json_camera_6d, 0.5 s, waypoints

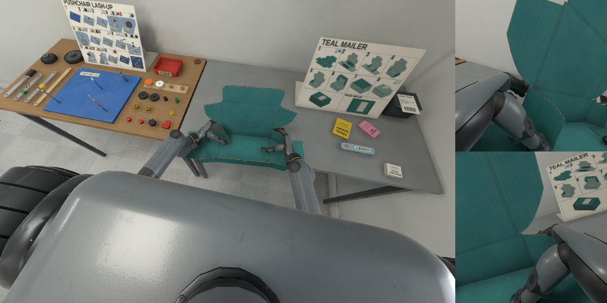R 197 -60 719, -69 -25 67, 48 -86 17, 96, tips 18 -11 121, 28 98 125, 6 105 125, -18 105 121. L -12 -97 725, 91 13 39, -10 99 -9, 96, tips 16 9 123, 29 -104 124, 6 -107 125, -18 -107 121. Base. Head 12 66. Camera 1455, 0 -41 -91
{"right": {"position": [0.197, -0.060, 0.719], "rotation": [-0.537, -0.440, -0.720, 0.479, -0.861, 0.168], "gripper": 0.096, "thumb": [0.018, -0.011, 0.121], "index": [0.028, 0.098, 0.125], "middle": [0.006, 0.105, 0.125], "ring": [-0.018, 0.105, 0.121]}, "left": {"position": [-0.012, -0.097, 0.725], "rotation": [0.398, -0.046, -0.916, -0.103, 0.990, -0.095], "gripper": 0.096, "thumb": [0.016, 0.009, 0.123], "index": [0.029, -0.104, 0.124], "middle": [0.006, -0.107, 0.125], "ring": [-0.018, -0.107, 0.121]}, "base": [0.000, 0.000, 0.000], "head": [0.210, 1.146]}

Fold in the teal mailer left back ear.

{"right": {"position": [0.195, -0.057, 0.725], "rotation": [-0.540, -0.437, -0.719, 0.478, -0.863, 0.166], "gripper": 0.078, "thumb": [0.011, -0.005, 0.122], "index": [0.028, 0.094, 0.126], "middle": [0.006, 0.105, 0.125], "ring": [-0.018, 0.104, 0.121]}, "left": {"position": [-0.037, -0.094, 0.721], "rotation": [0.413, 0.044, -0.910, -0.383, 0.915, -0.130], "gripper": 0.096, "thumb": [0.013, 0.008, 0.123], "index": [0.029, -0.106, 0.124], "middle": [0.006, -0.107, 0.124], "ring": [-0.018, -0.107, 0.121]}, "base": [0.000, 0.000, -0.001], "head": [0.210, 1.146]}
